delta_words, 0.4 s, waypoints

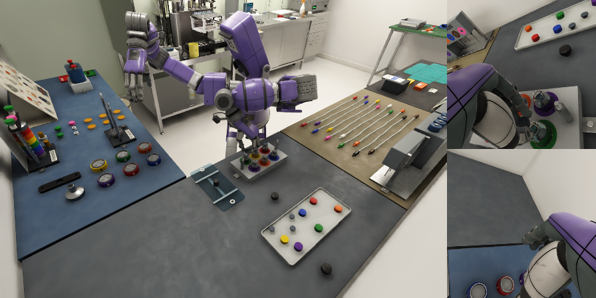R -281 365 760, 0 100 0, -5 0 -100, 96, tips 15 -12 123, 21 106 124, 4 106 125, -13 107 122. L 99 585 695, 0 100 0, -94 0 34, 10, tips 15 -34 124, 24 -60 125, 6 -60 125, -10 -43 56. Base. Camera 672, 1 64 77, 100 -1 0

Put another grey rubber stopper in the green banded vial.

R right 0 L left 1 down 11 near 2 tipaway 0 close 10t500490497i499506498m500505498r500500500 B500500500
